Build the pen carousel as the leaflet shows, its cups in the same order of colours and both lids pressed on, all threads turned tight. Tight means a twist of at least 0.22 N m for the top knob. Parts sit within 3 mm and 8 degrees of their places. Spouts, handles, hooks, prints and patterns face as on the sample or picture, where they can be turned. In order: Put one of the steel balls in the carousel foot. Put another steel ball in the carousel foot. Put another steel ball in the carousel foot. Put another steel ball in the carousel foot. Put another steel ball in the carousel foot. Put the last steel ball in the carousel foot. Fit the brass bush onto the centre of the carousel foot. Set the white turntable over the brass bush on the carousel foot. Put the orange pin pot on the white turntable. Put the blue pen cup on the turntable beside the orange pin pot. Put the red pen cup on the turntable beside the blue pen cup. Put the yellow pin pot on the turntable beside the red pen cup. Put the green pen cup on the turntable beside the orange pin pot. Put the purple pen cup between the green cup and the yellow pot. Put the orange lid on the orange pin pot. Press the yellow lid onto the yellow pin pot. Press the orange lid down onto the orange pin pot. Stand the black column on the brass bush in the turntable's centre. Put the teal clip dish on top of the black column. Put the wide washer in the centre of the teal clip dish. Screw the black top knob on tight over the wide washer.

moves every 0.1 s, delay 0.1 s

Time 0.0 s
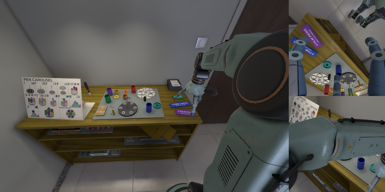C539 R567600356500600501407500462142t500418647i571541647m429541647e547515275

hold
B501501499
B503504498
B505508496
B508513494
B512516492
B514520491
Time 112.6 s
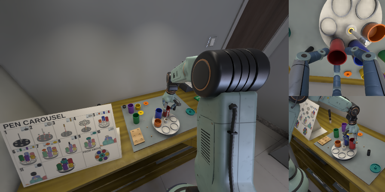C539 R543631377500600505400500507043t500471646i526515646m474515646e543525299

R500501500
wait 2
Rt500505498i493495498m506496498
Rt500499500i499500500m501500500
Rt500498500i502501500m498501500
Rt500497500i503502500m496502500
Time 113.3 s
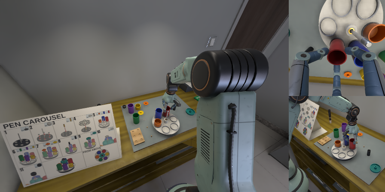C539 R543631377500600505400500507046t500469646i527515647m473515646e543526299

Rt500494500i505503500m495503500
Ri504503500
hold
hold
R500495500
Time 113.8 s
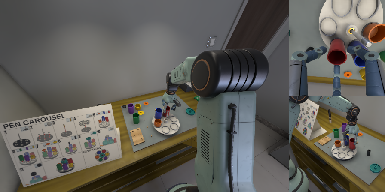C539 R543631377500600505400500507058t500463646i532518647m468518646e543526299

R500486500
R491479504500498500500
R475477512499496500500
R461482518499493500500
R453492522499492500500
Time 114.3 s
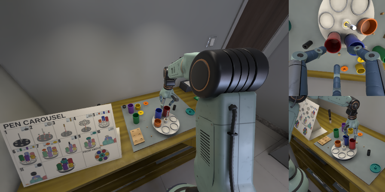C539 R536622381500600504400500503058t500463646i532519647m468518646e541525298

R450501523499492500500
R450507523499491501500
R451511522499491501500
R452514522500492500500
R453518522500492500500
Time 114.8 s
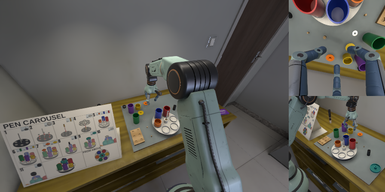C539 R509624392500600502401500486058t500463646i532519647m468518646e531535310

R455522520500492501500
R459526518500493501500
R465530516500494500500
R475529511500496500500
R488523506500498501500
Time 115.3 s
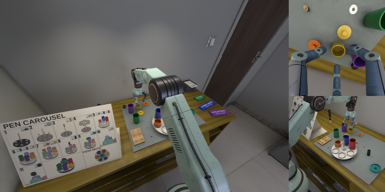C539 R488638402501600501404501474058t500463646i532519647m468518646e519553323

R496514502
hold
hold
hold
R501505500
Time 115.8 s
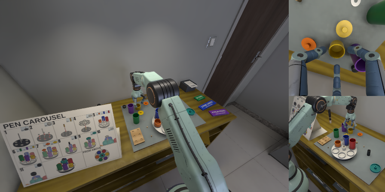C539 R486643403500600501404500473058t500463646i532519647m468518646e517558325

R501510500
R500512500
R500512500
R500511500
R500508500
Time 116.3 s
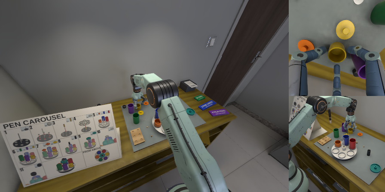C539 R486648403500600501404500473058t500463646i532519647m468518646e517560326

R500504500
hold
hold
R500500500t500504500i495498500m504498500
hold
Rt500504500i496497500m504498500
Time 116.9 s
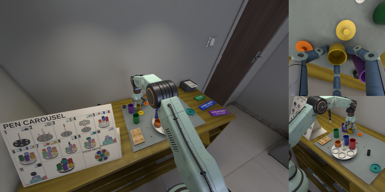C539 R486649403500600501404500473054t500465646i530518647m470518646e517560327

Rt500504500i496497500m504498500
Rt500504500i496497500m504498500
Rt500504500i495498500m504498500
Rt500502499i496498498m503498499
Rt500506498i491495497m508495497
Rt500510496i486492494m513492494
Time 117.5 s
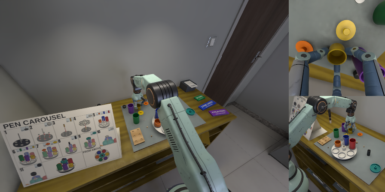C539 R486649403500600501404500473045t500469647i526515647m473516647e517560327

Rm514492494
R500499500t500510497m513493495
R502492499
R506483497500501500500
R515472492500504500500
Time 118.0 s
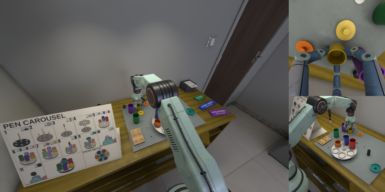C539 R486648403500600501404500473043t500470646i525514646m474515646e517560326

R524465487500506500500
R530462484500508500500
R532464483500508500500
R534465483500509499500
R535467482499509499500
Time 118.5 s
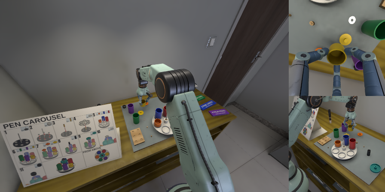C539 R499631396499600502401499484043t500470646i525514646m474515646e525543317

R536470482499509500500
R537472481500509500500
R538474481500510499500
R539475480499510499500
R541479479499510500500
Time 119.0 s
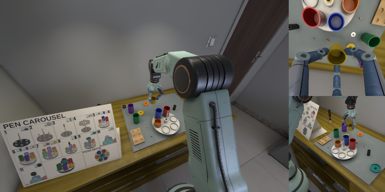C539 R519615386500600502400500501043t500470646i525514646m474515646e535529303

R543483478500511500500
R543490477500511499500
R543498477499511499500
R541512479499511500500
R537524481500510500500
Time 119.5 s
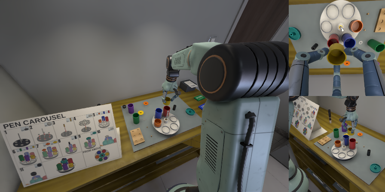C539 R542608374500600502402500522043t500470646i525514646m474515646e543521290

R529535485500507499500
R520543489500505499500
R511545494500503499500
R506541497500502500500
R503531498
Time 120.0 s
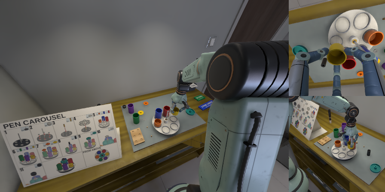C539 R556629367500600502406500534043t500470646i525514646m474515646e547522293

R501519499
R500509500
hold
R500500500
hold
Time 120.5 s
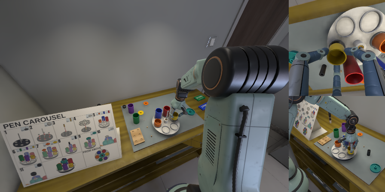C539 R556636366500600502406499534043t500470646i525514646m474515646e547523296

hold
R499502500500500499500
R499505500
R499508500499500500500
R500509500
R500508500
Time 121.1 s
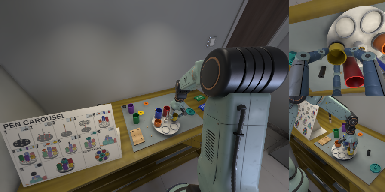C539 R556639366501600501406500534043t500470646i525514646m474515646e547524297

R500506500i488492495
R500504500
hold
hold
hold
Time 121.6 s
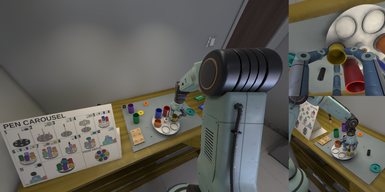C539 R556641366501600501406500534043t500470646i525514646m474515646e547525298

Rm512492496
Rt500505499i494497498m506496498
Rt500499500i501500500m500501500
Rt500498500i502501500m498501500
Rt500496500i504502500m496502500
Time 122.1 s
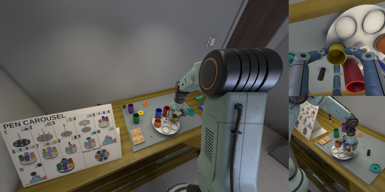C539 R556641366501600501406500534047t500468646i527515646m473516646e547525298

Rt500494500i506504500m495503500
Rt500496500
Ri503502500
hold
R500495500
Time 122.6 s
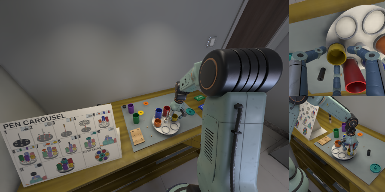C539 R556641366501600501406500534058t500463646i533518646m468519646e547525298

R500486500
R500473500
R500459500
R497451500
R492450501
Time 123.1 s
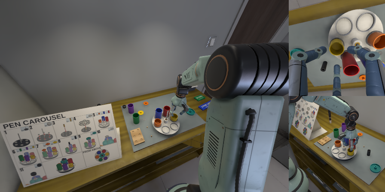C539 R556627366501600501406500534058t500463646i533518646m468519646e547522293

R482457501
R470464501
R459475501
R453488500
R451500500
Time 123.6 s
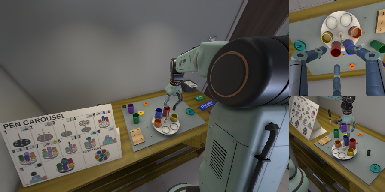C539 R541608367501600501406501534058t500463646i533518646m468519646e543518284

R450507501
R451513501
R452517500
R454519500
R454522500
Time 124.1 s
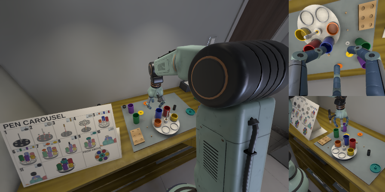C539 R512615367501600501406501534058t500463646i533518646m468519646e535521289

R455524500
R456526501
R460526501500500501500
R464527500
R472523500
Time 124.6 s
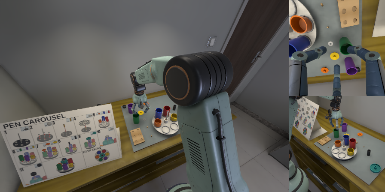C539 R491627367501600501406501535058t500463646i533518646m468519646e526526296

R483517500
R493509500
R498503500
hold
hold
R501505500
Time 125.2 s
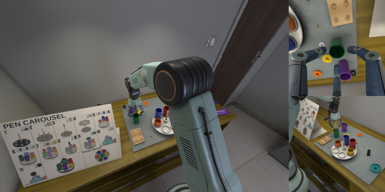C539 R484633367500600501406500535058t500463646i533518646m468519646e521530300

R501510500
R500513500
R500512500
R500510500
R500509500
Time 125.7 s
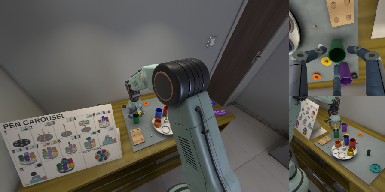C539 R485638367500600501406500535058t500463646i533518646m468519646e521532302

hold
hold
hold
hold
Rt500504500i496498500m504498500
hold
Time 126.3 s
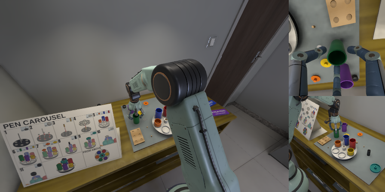C539 R484640367500600501406500535058t500463646i533518646m468519646e520532302

Rt500504500i496498500m504498500
Rt500504500i496498500m504498500
Rt500504500i496498500m503498500
Rt500504500i496498500m503498500
Rt500501499i498499499
Rt500505498i493496497m507495497
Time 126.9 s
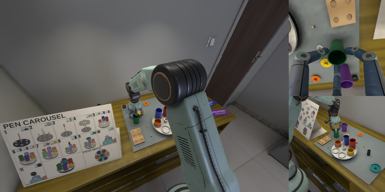C539 R484640367500600501406500535046t500469647i527516647m473516647e520532302

Rt500510497i487493495m513492495
Rt500511497i487492495m514492495
R501496500
R501487499
R506474497
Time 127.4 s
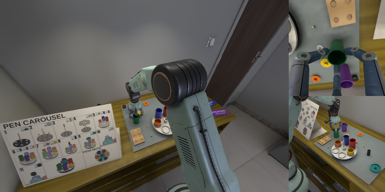C539 R485640367500600501406500534043t500470646i526515646m474515646e520532302

R515462494
R526458489500499500500
R534463484
R540470482500498500500
R544479481
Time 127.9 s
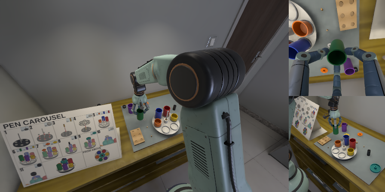C539 R495622362500600501406499534043t500470646i526515646m474515646e529523291

R548485479499498500500
R549491478499498500500
R548499478500498499500
R548506478500498499500
R544514480
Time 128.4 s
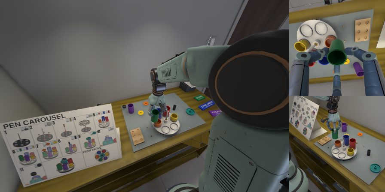C539 R520615351499600502405498530043t500470646i526514646m474515646e540515274

R537523484
R525526489500499499500
R512522495
R504514498
hold
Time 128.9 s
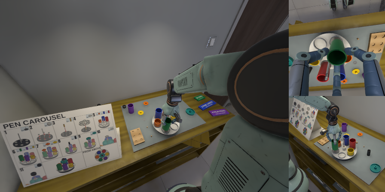C539 R537626343499600502404499528043t500470646i526514646m475515646e542514272

hold
hold
R500502501500500499500
R500505501500500498500
R500507501
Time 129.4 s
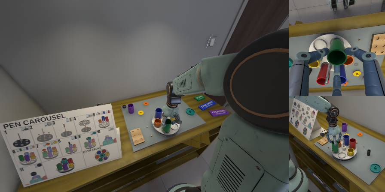C539 R537628343501600502404501528043t500470646i526514646m475515646e542515273

R500508500
R500508500
R500507500
R500504500
hold
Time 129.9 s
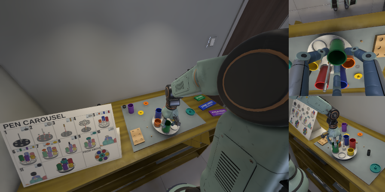C539 R537632344501600501404501528043t500470646i526514646m475515646e542515275

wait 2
Rt500508497i491495497m509494496
Rt500503499i497498499m503498499
Rt500499500i501500500m499501500
Rt500497500i503501500m498502500
Rt500495500i504502500m496502500
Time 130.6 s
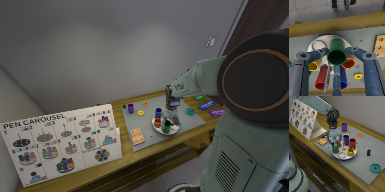C539 R537632344501600502404501528047t500468646i528515646m473516646e542515275

Rt500494500i505504500m495503500
Rt500496500i503503500m496502500
hold
R500499500
R500492500
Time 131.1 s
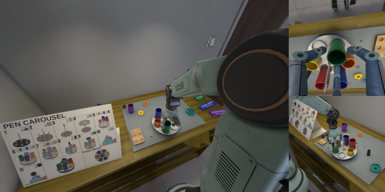C539 R537632344501600502404501528058t500463646i532519646m468519646e542515275

R498482501
R491472507
R482467514
R471476522
R463488528
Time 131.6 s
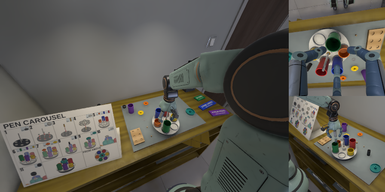C539 R531619348501600502404501528058t500463646i532519646m468519646e542514272

R460497531
R459502532500500501500
R460505531
R459507531
R460509530
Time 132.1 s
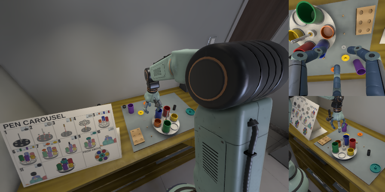C539 R510619364501600501404501528058t500463646i532519646m468519646e535520287

R460510530
R460511530500500501500
R460513530
R461514530
R462515529
